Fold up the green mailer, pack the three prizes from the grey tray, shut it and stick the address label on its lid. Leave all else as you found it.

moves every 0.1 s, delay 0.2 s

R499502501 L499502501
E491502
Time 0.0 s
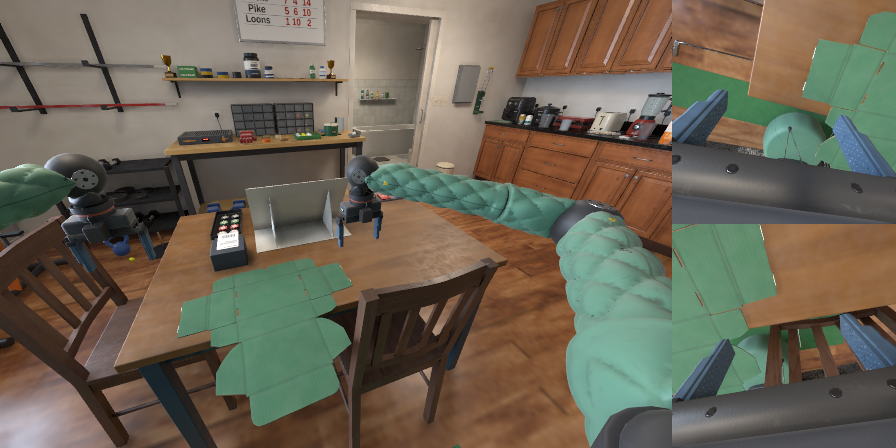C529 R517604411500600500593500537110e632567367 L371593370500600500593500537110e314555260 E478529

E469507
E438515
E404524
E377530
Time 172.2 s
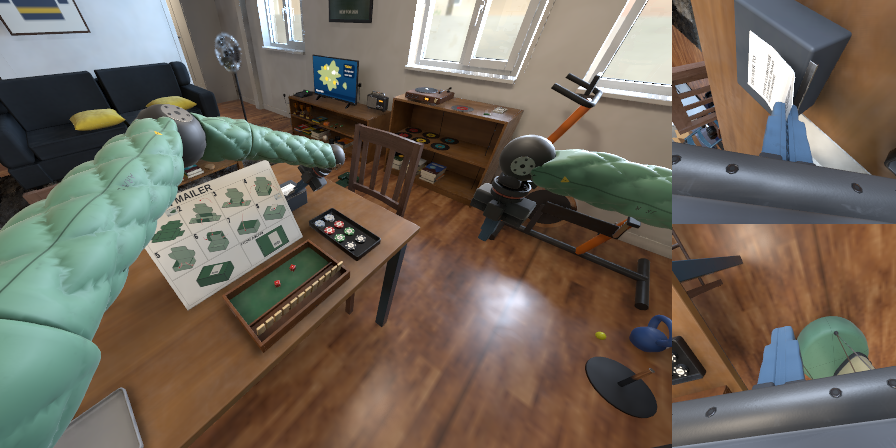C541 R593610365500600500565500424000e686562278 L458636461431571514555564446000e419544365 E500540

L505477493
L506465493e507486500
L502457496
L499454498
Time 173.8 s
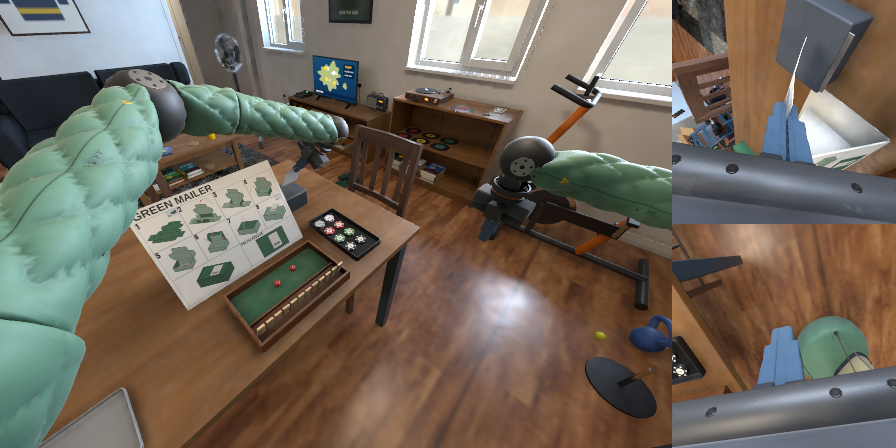C541 R593611365500600500565500424000e686562279 L461612459431571514555564446000e416530362 E500540

hold
L499480498498506497500
L499462497495512494500
L498453496493515493500e483480492
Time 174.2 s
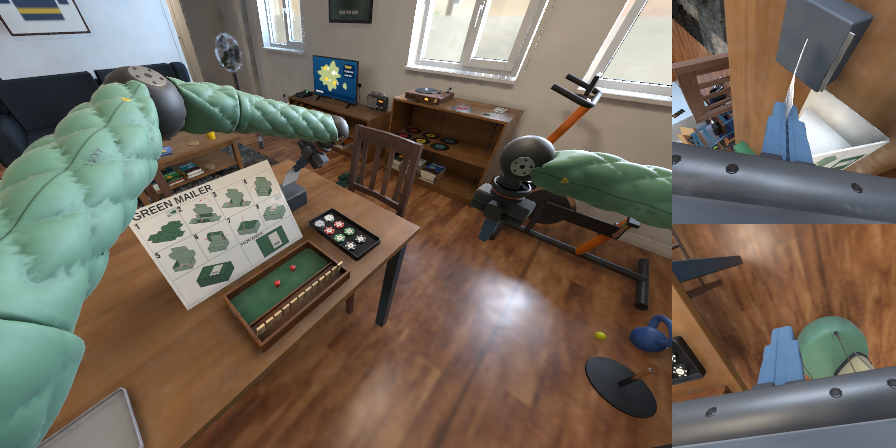C541 R593611365500600500565500424000e685562279 L461611459432572515555563445000e416529362 E500540

L499455495493515493500e486481492
L501455495493515493500e487483492
L501456494493515493500e486486492
L501464493495516494500e485489492
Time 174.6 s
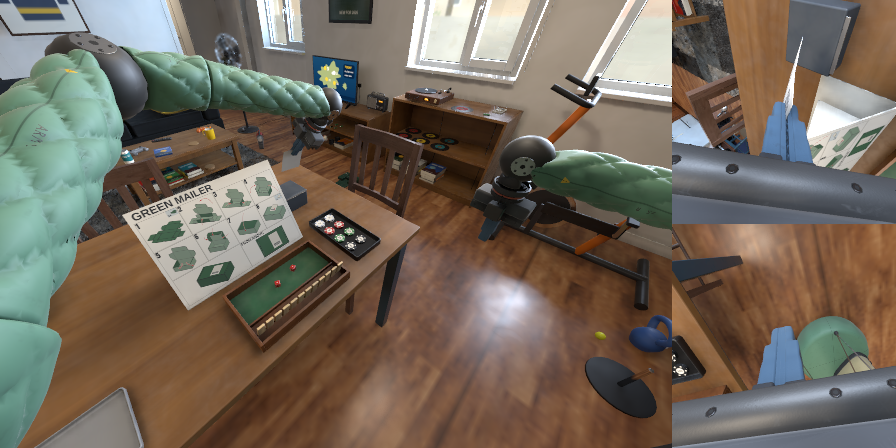C541 R593610365500600500565500424000e686562279 L461592458443580521547552429000e406519358 E500540

L501469493497516495500e485491492
L501474492498517496500
L501474492498517496500
L502475491498517495500
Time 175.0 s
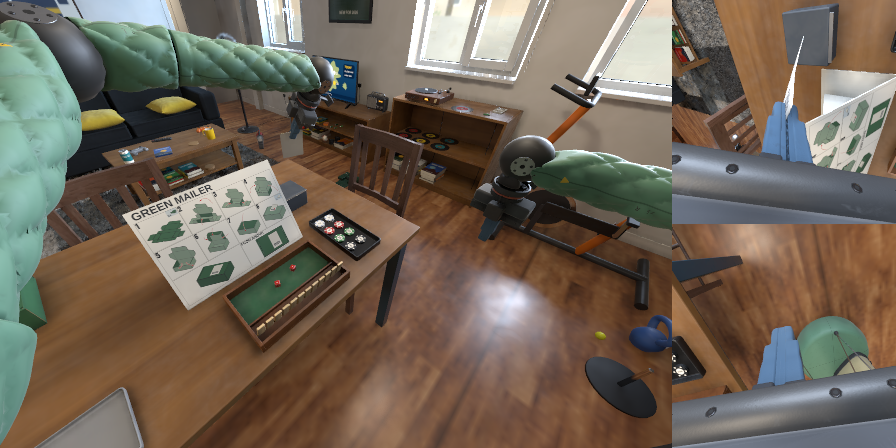C541 R593611365500600500565500424000e686562279 L462578455456585528532544416000e396511352 E500540

L502475491499517495500
L502475490499517495500e486497493
L503475489498517495500e487497493
L502475489498517496500
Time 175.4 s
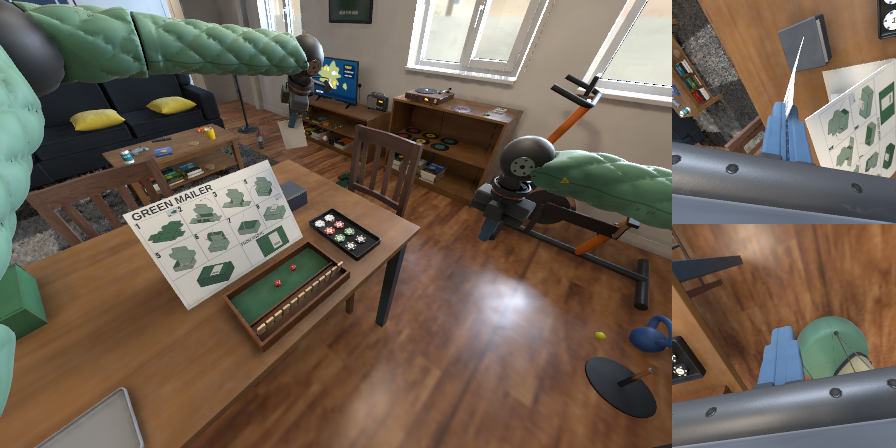C541 R594611365500600500565500424000e686562279 L463568452470588536512541409000e387508348 E500540

L503475489499517496500
L502475489499517495500
L502477489498516495500
L500486493499510497500
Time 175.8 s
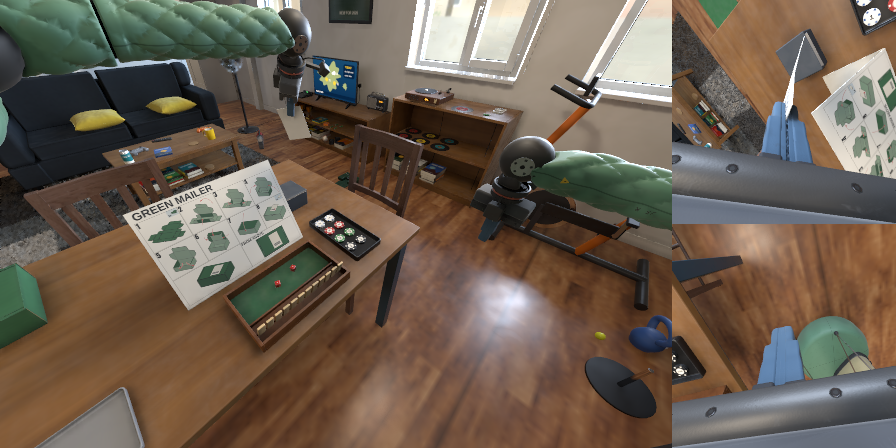C541 R594611365500600500565500424000e686562279 L465559448483590539493538408000e378505343 E500540

L500494497
hold
hold
hold
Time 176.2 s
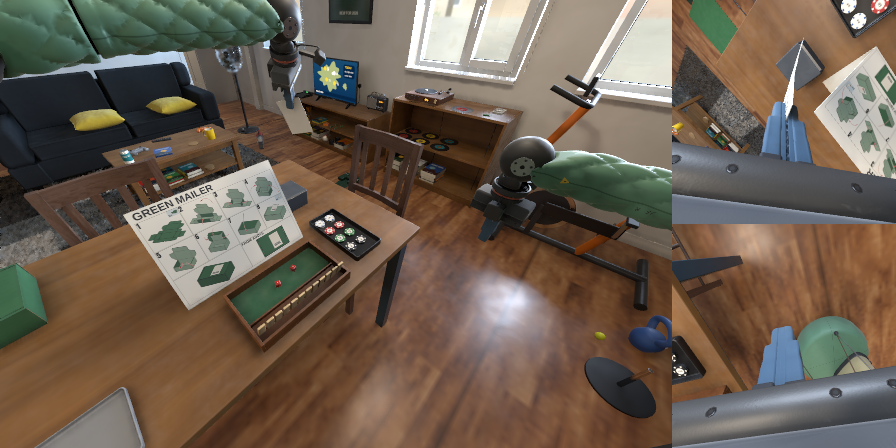C541 R594611365500600500565500424000e686562279 L466553446493592540481538409000e374506340 E500540

hold
B499502501
B497507505
B493515511
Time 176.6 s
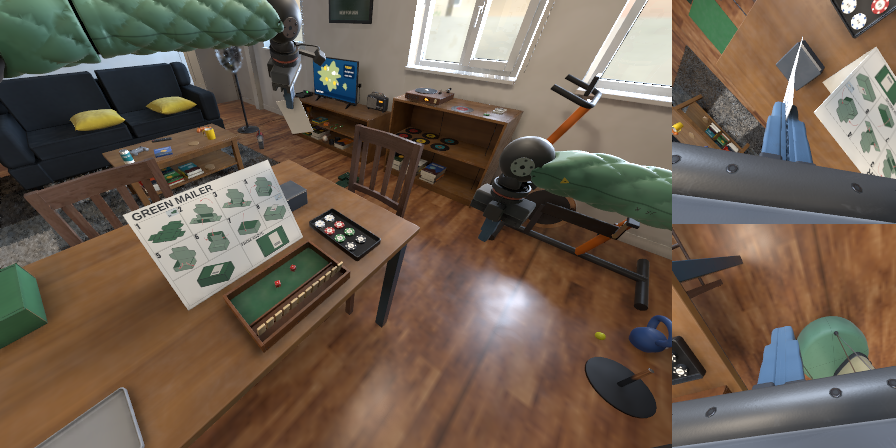C541 R594611365500600500565500424000e686562279 L466553446493592539481538409000e373506340 E500540

B489524517
B485532523
B481539528
B477546533
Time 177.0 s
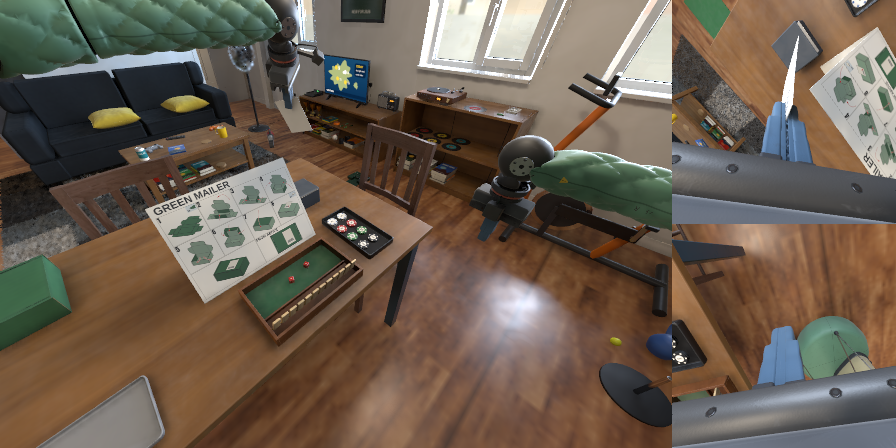C541 R592611364500600500565500424000e686562278 L464553445493592539481538409000e374506341 E500540

B474550537
B471556542
B470559543
B469562545
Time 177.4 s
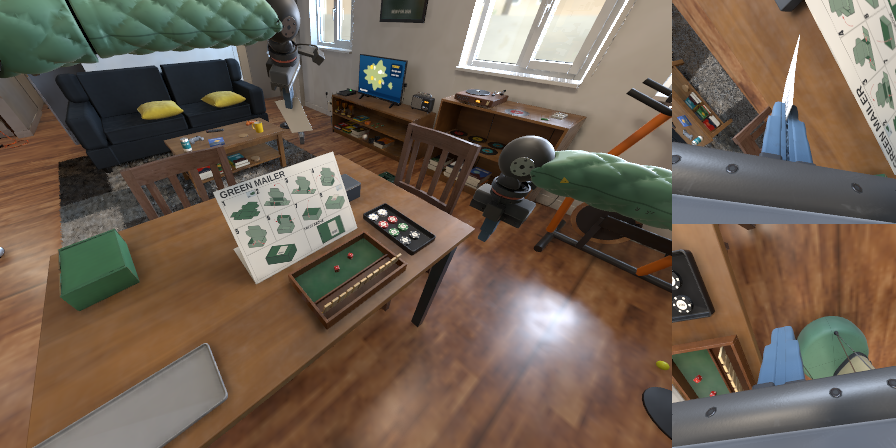C541 R593611364500600500565500424000e689562277 L465553445493592539481538409000e377506342 E500540

B468563547
B468563547
B468562546
B469560544
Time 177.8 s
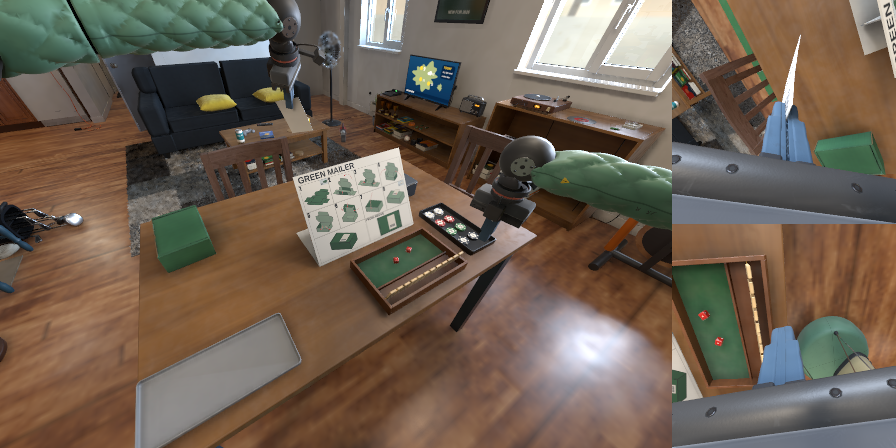C541 R594611365500600500565500424000e691562277 L466553445493592539481538409000e379506343 E500540

B471557542
B473554540
B476547535
B479541530
